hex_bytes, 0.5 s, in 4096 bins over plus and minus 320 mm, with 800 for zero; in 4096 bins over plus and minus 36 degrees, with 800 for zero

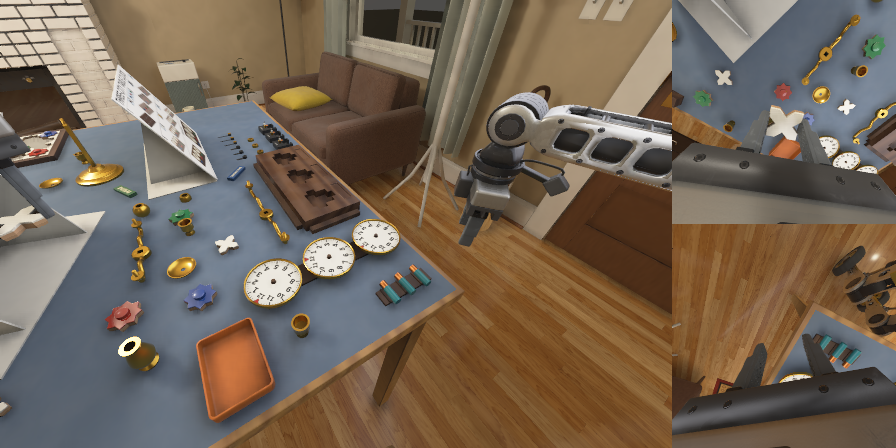R 252 342 361, 0 100 0, -35 0 -94, 50. L -396 208 239, 0 100 0, 58 0 81, 40. Base. Camera 443, 0 67 74, 100 0 0

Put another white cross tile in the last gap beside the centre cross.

8008008008008008008AB7FF7FB802800800800B937A17F4BF6
